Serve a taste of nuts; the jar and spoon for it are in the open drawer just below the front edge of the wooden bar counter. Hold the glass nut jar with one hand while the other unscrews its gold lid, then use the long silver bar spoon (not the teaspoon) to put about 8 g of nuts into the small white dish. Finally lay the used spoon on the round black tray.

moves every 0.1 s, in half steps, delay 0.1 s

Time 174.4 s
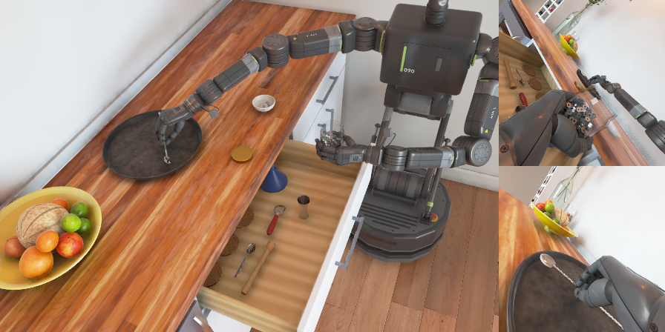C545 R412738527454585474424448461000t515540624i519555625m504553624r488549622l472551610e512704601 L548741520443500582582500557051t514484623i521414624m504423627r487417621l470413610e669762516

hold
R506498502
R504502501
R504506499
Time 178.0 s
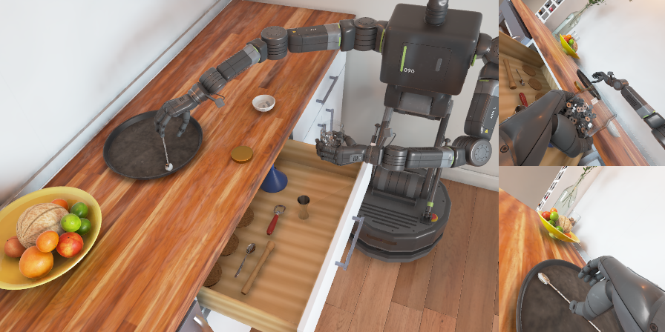C545 R421728526458587475425451455051t515514625i521580625m504580625r488577622l472582610e512700607 L548741520443501582582500557051t514484623i521414624m504423627r487417621l470413610e669762516

R618464492514480490500t500483500i500516500m500517500r500519499l500513496
R621466491512478489500t500488500i500511500r500515499
R623464490513478487500l500506498
R623466491513478487500r500503500
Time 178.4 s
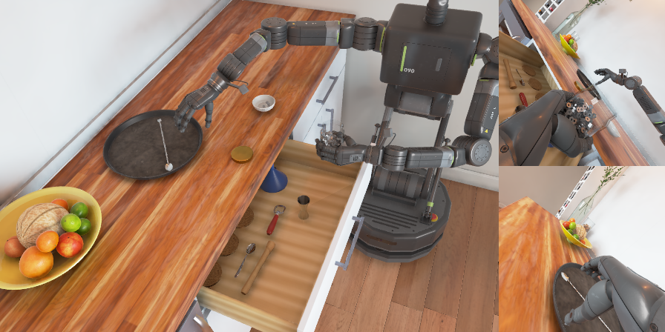C545 R444721524467591477430460441090t515494625i521599626m504599625r488599621l472597606e512697619 L548741520443500582582500557051t514484623i521414624m504423627r487417621l470413610e669762516

R623464491514478488500l500502499
R623466491514478488500
R621466489513478487500e501482503
R621470489512480489500 Le496498499
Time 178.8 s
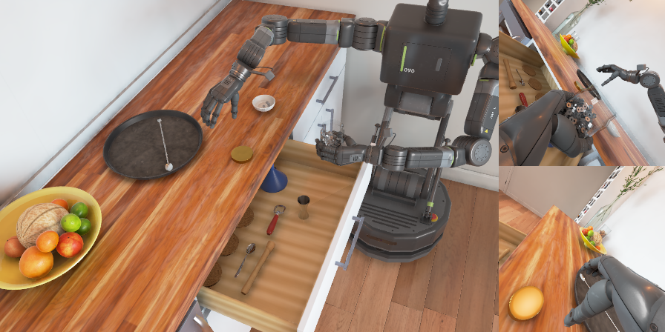C545 R468715523477596482436471429091t515493625i521600626m504600625r488601621l472599605e512695624 L548741520443500582582500557051t514484623i521414624m504423627r487417621l470413610e669762516

R621474489512482489500e502484492
R621484491511484491500e502486488
R621484491509484490500
R621490491509484492500
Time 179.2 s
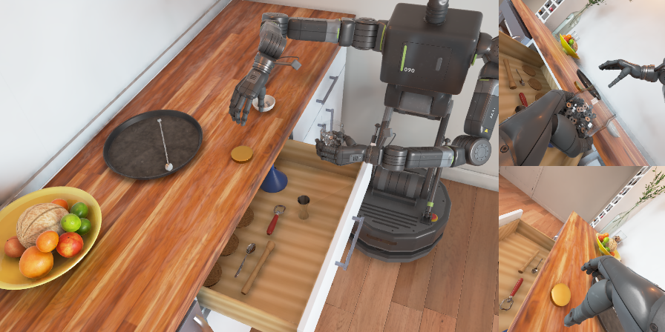C545 R491711521485598486444480420091t515494625i521600626m504600625r488601621l472600605e512692623 L548741520443500582582500557051t514484623i521414624m504423627r487417621l470413610e669762517

R621490491509486492500
R619492490509486492500
R619492490509486492500e502478467
R619492490509486492500e504472461
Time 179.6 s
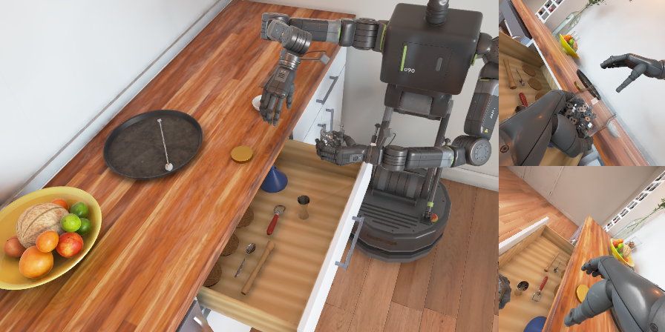C545 R514710519491599491451488413091t515494625i521600626m504600625r488601621l472600605e512690618 L548741520443500582582500557051t514484623i521414624m504423627r487417621l470413610e669762516

R620492493509486492500
R621492491509486492500
R616494491509486492500
R604502492509488492500
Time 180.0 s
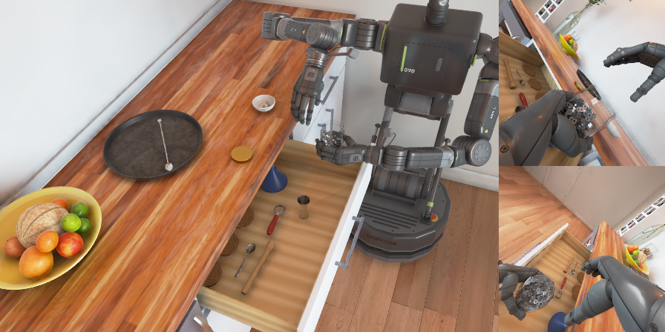C545 R538709517496600496459495409091t515494625i521600626m504600625r488601621l472600605e513685610 L549741520443500582582500557051t514484623i521414624m504423627r487417621l470413610e669762516

R586510494506490494500
R558524498e506492477
R532530500501496498500
R515526501
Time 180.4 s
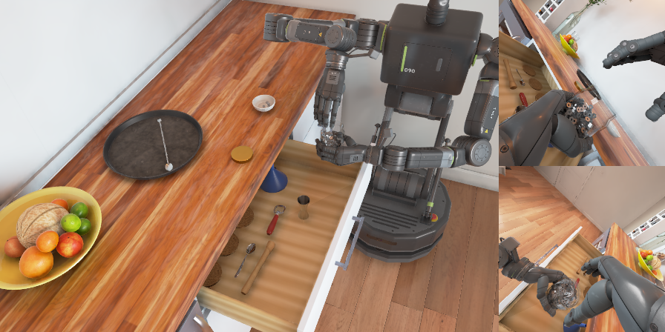C545 R552713516500600500464500407091t515494625i521600626m504600625r488601621l472600605e515682601 L549741520443500582582500557051t514484623i521414624m504423627r487417621l470413610e669762516

R506518502
hold
hold
hold
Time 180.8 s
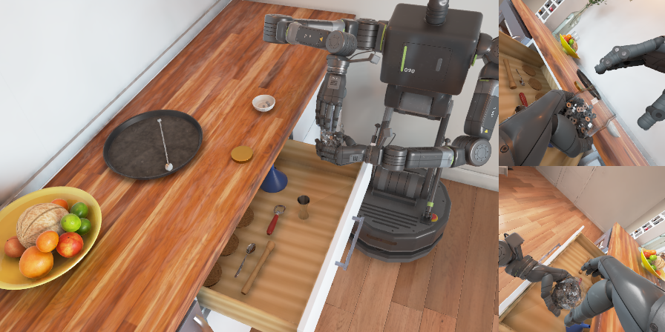C545 R553716516500600500465500406091t515494625i521600626m504600625r488601621l472600605e515683601 L548741520443500582582500557051t514484623i521414624m504423627r487417621l470413610e669762516

hold
hold
R500498500
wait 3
R504502501
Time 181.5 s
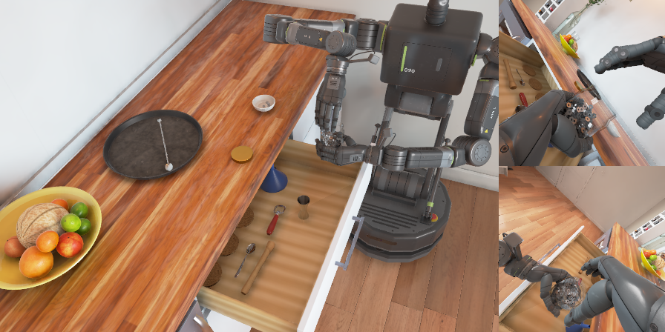C545 R553716516500600500465500406091t515494625i521600626m504600625r488601621l472600605e515683601 L548741520443500582582500557051t514484623i521414624m504423627r487417621l470413610e669762516

R502508501
R502518501
R502524501
R502528501
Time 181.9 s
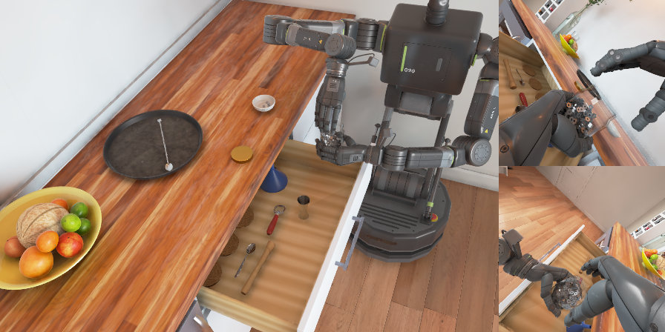C545 R553719516500600500465500406091t515494625i521600626m504600625r488601621l472600605e514684601 L548741520443500582582500557051t514484623i521414624m504423627r487417621l470413610e669762516

R502526501
R502520501
R502512501
hold
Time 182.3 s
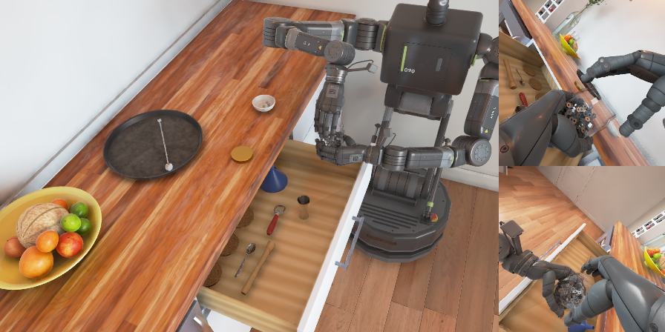C545 R552724516500600500465500406091t515494625i521600626m504600625r488601621l472600605e514686602 L548741520443500582582500557051t514484623i521414624m504423627r487417621l470413610e669762516

hold
R504498501
Rt500503500i500496500m500495500r500494500l500501500
hold
Rt500503500i500496500m500495500r500495500
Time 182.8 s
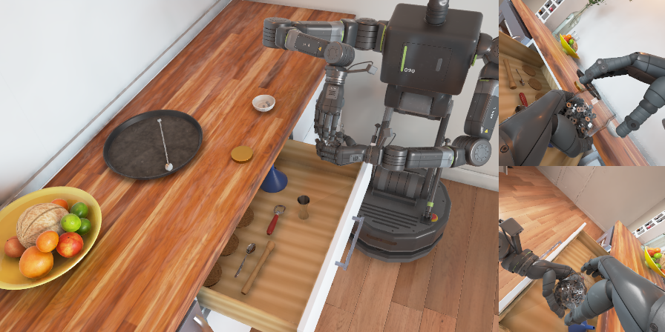C545 R552725515500600500465500406086t515496625i521597626m504597625r488597621l472600604e514687602 L548741520443500582582500557051t514484623i521414624m504423627r487417621l470413610e669762516

Rt500503500i500496500m500495500r500494500l500498501
Rt500503500m500495500l500497501
Ri500496500m500495500r500494500
Rt500502500i500496500m500495500r500495500
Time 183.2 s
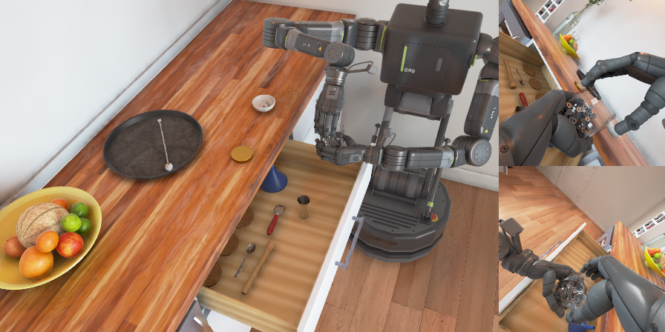C545 R552725515500600500465500406077t515499625i521592626m504591625r488590621l472598605e514687602 L548741520443500582582500557051t514484623i521414624m504423627r487417621l470413610e669762516

Rt500502500m500495500r500495500l500498501
Rt500502500i500496500m501500500r500495500l500493503
Rt500502500m500501500r500495500l501488504
Rt500502500i500496500r500495500l501488502
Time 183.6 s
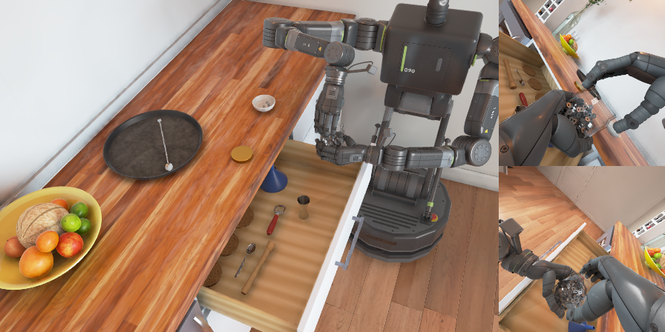C545 R552725515500600500465500406071t515502625i521588626m504588625r488584621l472593608e514687602 L548741520443501582582500557051t514485623i521414624m504423627r487417621l470413610e669762516

Ri500501500r500495500
Rt500502500r500495500l500495500
Rr500500501l500495500
Rt500502500r500501500l500494500
Rt500502500i500501500l500495500
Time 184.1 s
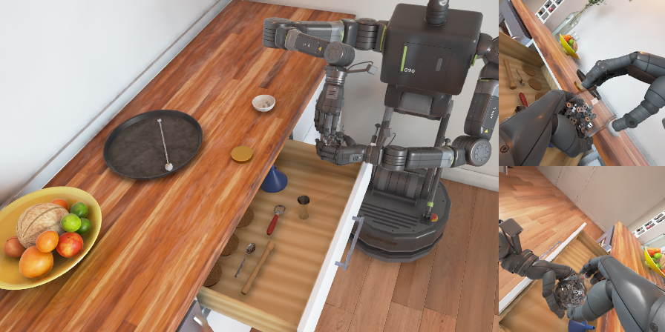C545 R552725515500600500465500406069t515504625i521588626m504589625r488580622l473580609e514687602 L548741520443501582582500557051t513485623i521414624m504423627r487417621l470413610e669762516

Rl500495500
Rt500502500l500495500
Ri500501500l500495500
Rt500503500l500495500
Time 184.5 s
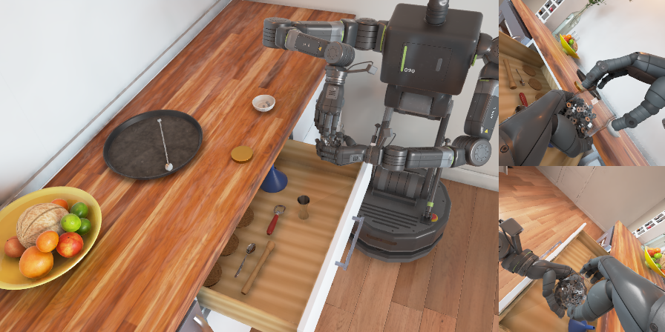C545 R552725515500600500465500406068t515506625i521589626m504589625r487581622l473573609e514687602 L548741520443500582582500557051t513484623i521414624m504423627r487417621l470413610e669762516

Rl500495500
Ri500501500l500495500
Rt500503500l500495500
Rl500495500
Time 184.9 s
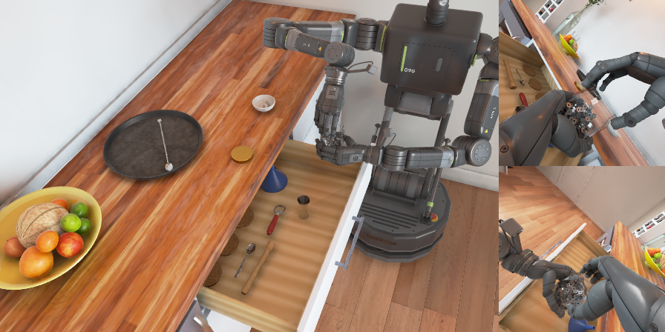C545 R552725515500600500465500406066t515509625i521590626m504589625r487581622l473567609e514687602 L548741520443501582582500557051t513484623i521414624m504423627r487417621l470413610e669762516

Rt500499500i500501500r500504500l499503501
Rt501517498i499491500m500494499l500523500
Rt502537492i499480499m500489499
Rt504549484i499474497m500485498r500497500
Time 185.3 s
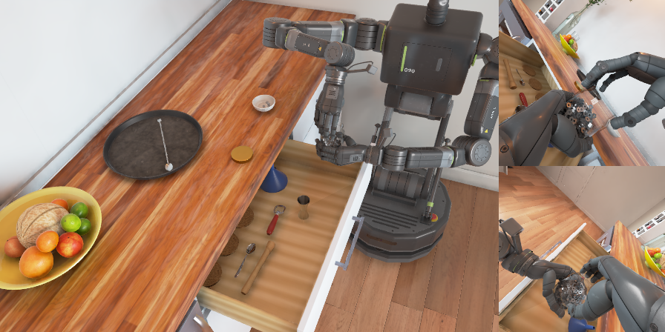C545 R552725515500600500465500406063t515511625i521589626m504589625r487584622l471572610e514687602 L548741520443500582582500557051t514484623i521414624m504423627r487417621l470413610e669762516

Rm501484498r500494500
Rt504548482i499470495m501479496r500493499l500497500
Rt504548482r500493499l500496500
hold
Rt504549482m501480497
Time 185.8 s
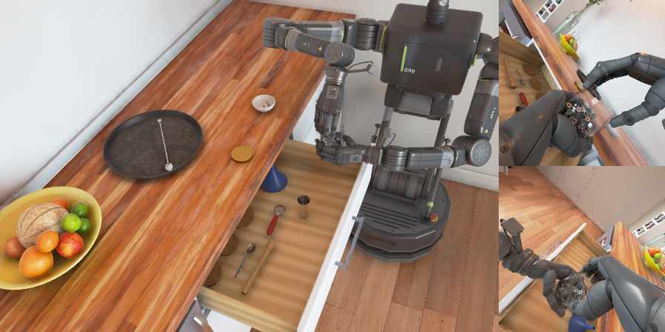C545 R552725516500600500465500406059t516513625i521587625m503588625r487581621l472583609e514687602 L548741520443500582582500557051t514484623i521414624m504423627r487417621l470413610e669762516

L504496501500500500500t504461489i499519499m500517495r500505500l502500500
Lt501486498i500506500m500506499r500502500l501500500
Lt500501500i500499500m501500500r500499500l500499500
Li500499500m501499500r500499500
Lt501500500i500499500m500499499r500498500l501498499
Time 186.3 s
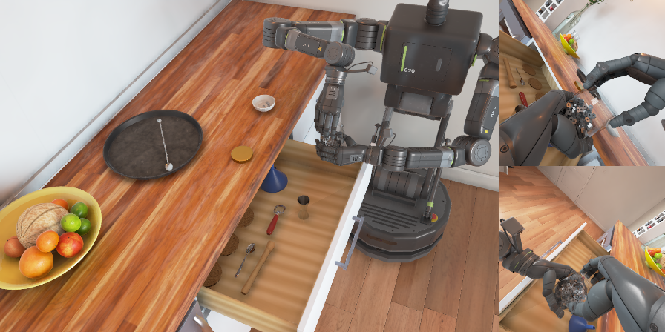C545 R552725516500600500465500406059t516513625i521587625m503587625r487581621l472582609e514687602 L548741520443500582582500557055t513487622i521412624m503421627r487416621l469413610e669762516

Lt501501500i500499500m500498499r500498500l501498499
Lt501504501i500496501m500494500r500494500l503496498
Rt503550481i500472496r501495500 Lt502511501i500491501m500485499r501490500l503489495
Lt502518501i501485500m500483499r501488500l503482492
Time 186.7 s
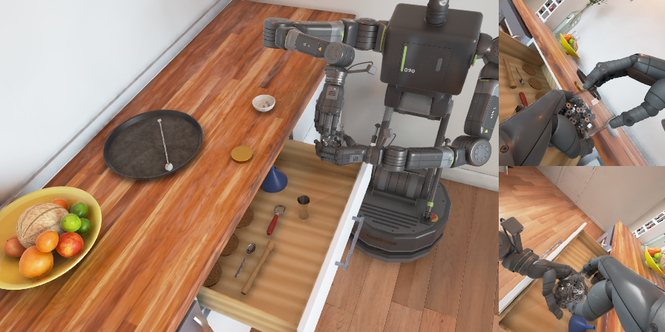C545 R552725516500600500465500406059t516513625i521587625m503587625r487581621l472582609e514687602 L549741520443500582582499557065t513491623i521407624m504416626r487411621l468411609e669762516

Lt501518500i501487499m500483499r501487500l505482491
L503498503497500501500t500513499m500487500r500492500l505486492
Li500499499r500493500l505491494
Li500502500l501499499
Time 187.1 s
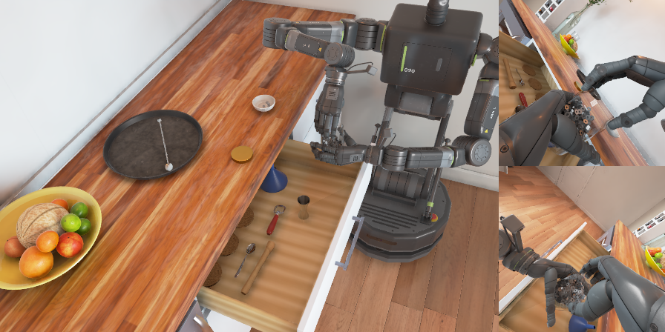C545 R552726516500600500465500406059t516513625i522587626m504587626r487581622l472582609e514687602 L549741520443500582582500557096t515512623i521390623m504395626r488397622l473392600e669762516

Lt501500500l499503502
L503498503i500502500l499504503
L506498500i500502500l498501501
L511498493m500500499
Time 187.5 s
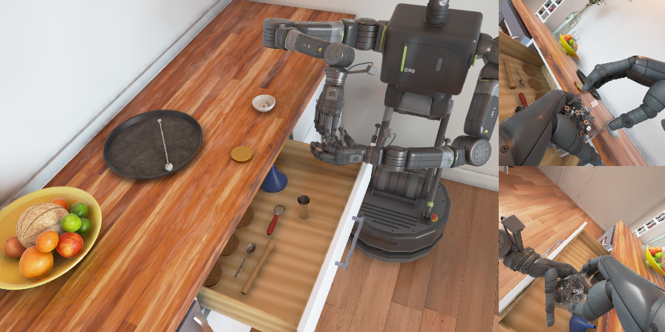C545 R552726516501600501465501406059t516513625i522587626m504587626r487580622l472582609e514687602 L549741520443500582582500557096t515513623i521394624m504393626r488393622l473396602e668762516

L518498483t500498501
L527498469i501500500
L536500455i501498499
L541500444t499500500
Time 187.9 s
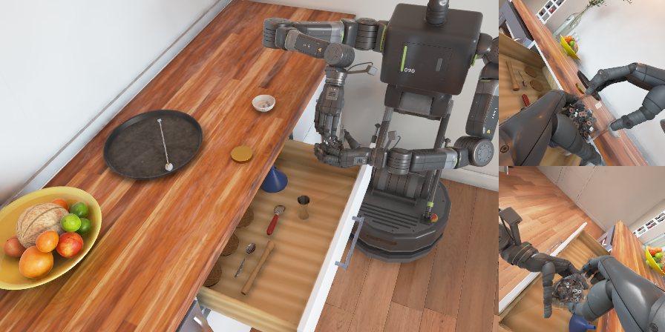C545 R552726516500600500465500406059t516513625i522587626m504588626r487580622l472582609e514687602 L552740515443500582582500557096t516512623i521397625m504393625r488393622l472395602e670762515

L548500436
L553498429t500501500i500496499
L556498426
Rt502550482r501495499 L553498427e525484475
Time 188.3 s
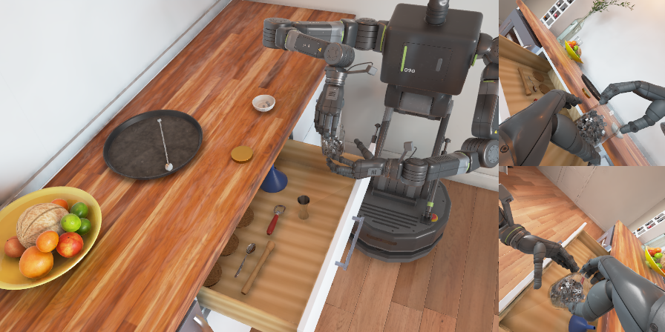C545 R552726515500600500465500406059t516513625i522587626m504588626r487580622l472582609e514687602 L561741502443500582582500557096t515512623i521396625m504393625r488393622l472395602e675761512

L549498432
L546496437
L536496455
L524498472
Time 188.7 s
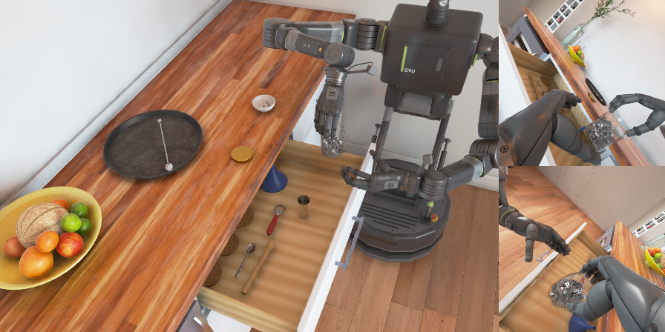C545 R552726515500600500465500406059t515513625i522587626m504588626r487581622l472582609e514687602 L570741489443500582582500557096t515512623i521394624m504393625r488393622l472395602e680758508

L512498489
L505496497
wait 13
Ri498471496m500480496r502494499
hold
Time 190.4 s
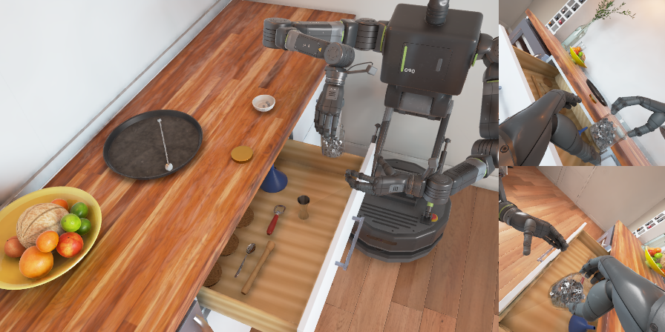C545 R552726515500600500465500406059t515513625i522587626m504588626r487581622l472582609e514687602 L572741486443500582582500557096t515512623i521394624m504393625r488393622l472395602e681758507

hold
hold
hold
hold
hold
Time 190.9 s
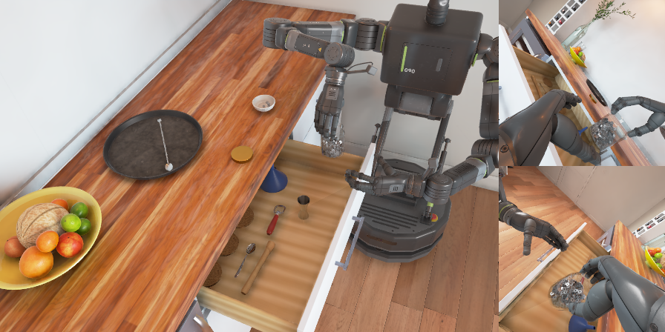C545 R552726515500600500465500406059t515513625i521587626m504588626r487581622l472582609e514687602 L572741486443500582582500557096t515512623i521394624m504393625r488393622l472395602e681758507

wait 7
R500502500
R496514501
R489536501
R485554501
R480570502e496526513
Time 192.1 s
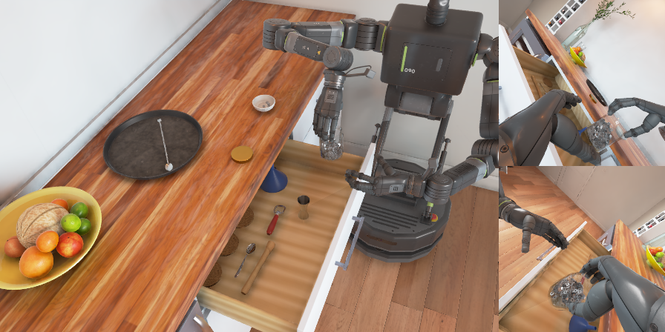C545 R551730515500600500465500406059t515513625i521587626m504588626r487581622l472582609e513689603 L572741486443500582582500557096t515512623i521394624m504393625r488393622l472395602e681758507

R480578502
R483578501
R489582501 L504498501
R496580501
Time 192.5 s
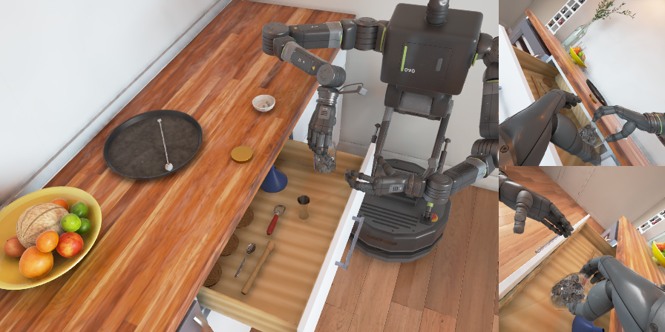C545 R547746515500600500465500406059t515513625i521587626m504588626r487581622l472582609e512695605 L572741486443500582582500557096t515512623i521394624m504393625r488393622l472395602e680757507

R499582502
R502580501e501528492
R504580501e502526488
R504572501
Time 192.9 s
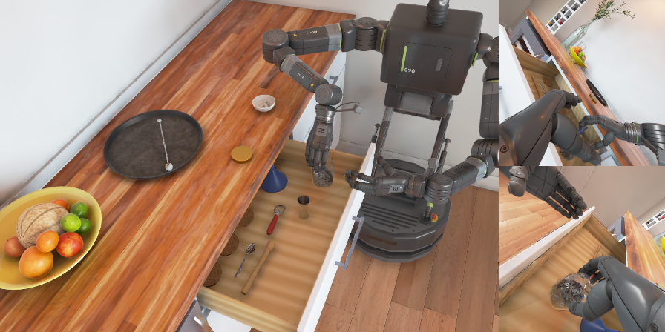C545 R545764515500600500465500406059t515513625i521587626m504588626r487581622l472582609e512702605 L572741486443500582582500557096t515512623i521394624m504393625r488393622l472395602e681757507

R504564501
R502546501
R504532501
R504518501
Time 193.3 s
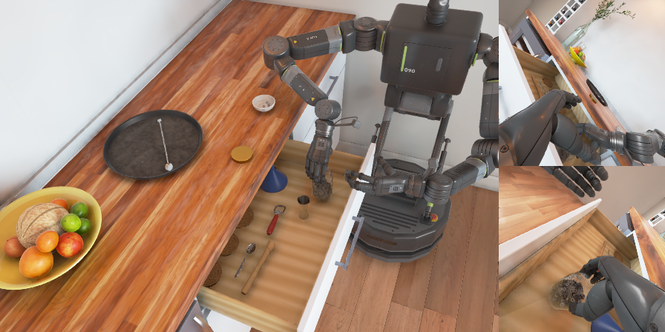C545 R546778515500600500465500406059t515513625i521587626m504588626r488581622l472582609e512708603 L572741486443500582582500557096t515512623i521394624m504393625r488393622l472395602e681757507

R504514501
R502506501
R502502501
hold
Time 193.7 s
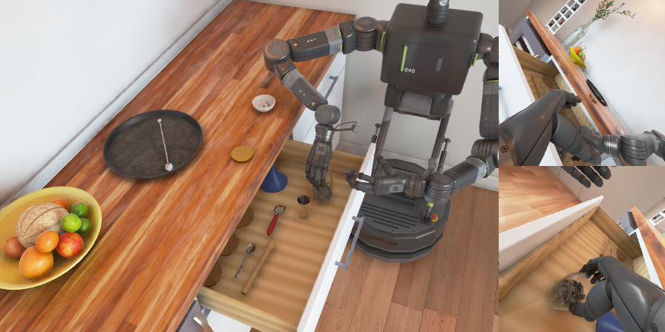C545 R546782515500600500465500406059t515513625i521587626m504588626r488581621l472582609e513710602 L572741486443500582582500557096t515512623i521394624m504393625r488393622l472395602e681757507

hold
hold
hold
hold
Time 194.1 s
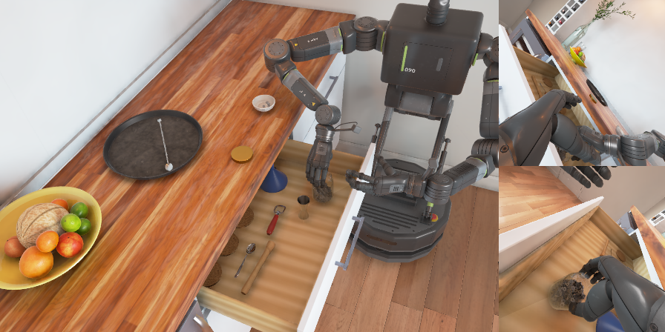C545 R546782515500600500465500406059t515513625i521587626m504588626r488581621l472582609e513710602 L572741486443500582582500557096t515512623i521394624m504393625r488393622l472395602e680757507

hold
hold
hold
hold
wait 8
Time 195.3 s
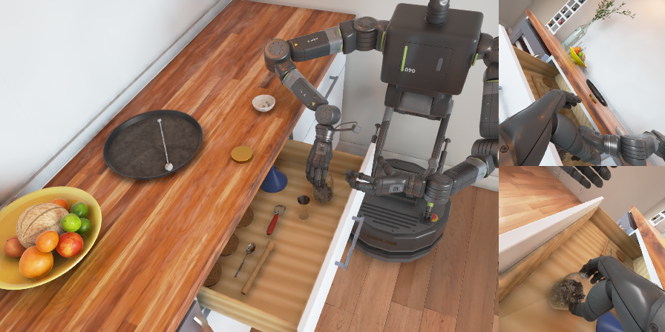C545 R546782515500600499465499406059t515513625i521587626m504588626r488581621l472582609e513710602 L572741486443500582582500557096t515512623i521394624m504393625r488393622l472395602e680757507

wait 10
Rt502537490i499479498m501486497r501496500
Rt500511499i499494500m500496500r500499500
Rt500499500i500501500m500501500r500501500l500501500
Rt499499500i500501500r500502500l500502500
Rt499499500i500502500m500502500r500502500l500503500
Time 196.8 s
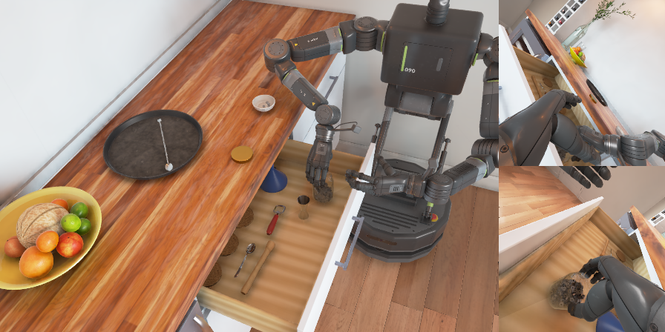C545 R546782515500600499465499406063t517511625i522589626m504589626r487581622l472583609e513710602 L572741486443500582582500557096t515512623i521394624m504393625r488393622l472395602e680757507

Rt499499500i500502500m500502500r500503500l500503500
Rt500494499i499504500m500506500r500506500l500506500
Rt500487499i499511500m500511500r500511500l501506499
Rt500484499i499512499m500515499r500514500l501509497
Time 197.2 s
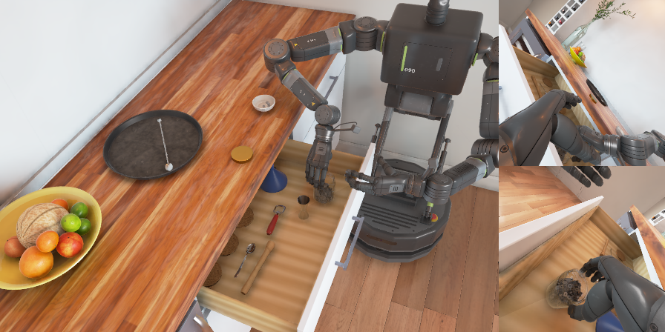C545 R546783515500600500465500406072t516507624i521595626m504594626r487587622l472589609e513710602 L572741486443500582582500557096t515512623i521394624m504393625r488393622l472395602e680757507

Ri500509498r500512500l500510496
Rt499495500i500503499m500504499
Ri501500500m500499500
R502496501i500499501m500497501
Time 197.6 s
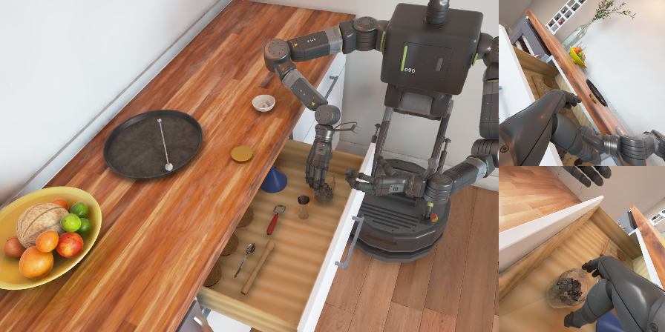C545 R546783515500600500465500406096t515493624i521604625m504606625r487601622l472600605e513710602 L572741486443500582582500557096t515512623i521394624m504393625r488393622l472395602e680757507

R502490501i500497501m500496501
R502480501i500497500m500496500
R502464501
R502448501i500499500
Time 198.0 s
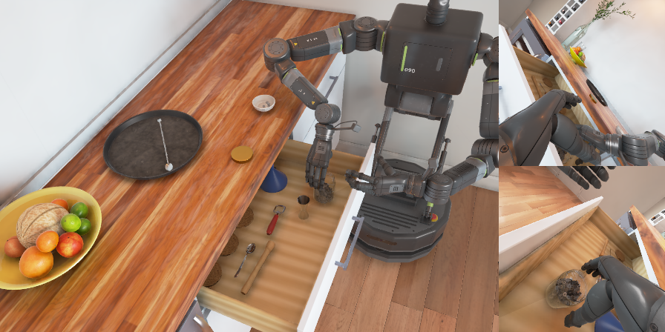C545 R546780515500600500465500406092t514493624i521600626m504601625r487601622l472600605e512710602 L572741486443500582582500557096t515512623i521394624m504393625r488393622l472395602e680757507

R504428501e498468506
R502414501e498460508
R502408501e500460506
R502416501
